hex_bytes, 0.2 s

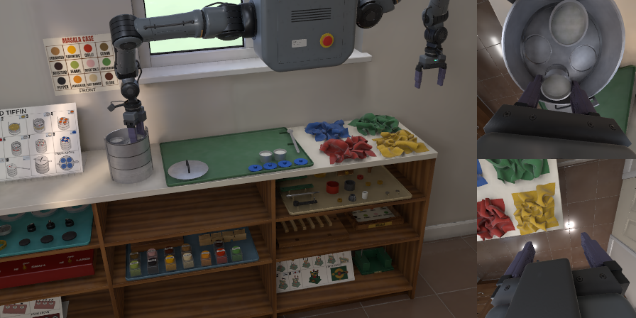R 776 697 2006, 0 100 0, 98 0 22, 94. L -443 811 1818, 0 100 0, 26 0 96, 55. Base. Camera 1822, -2 45 89, 100 4 0

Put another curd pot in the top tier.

8008008008008008000007FE7FF8AD80080080085E800800800
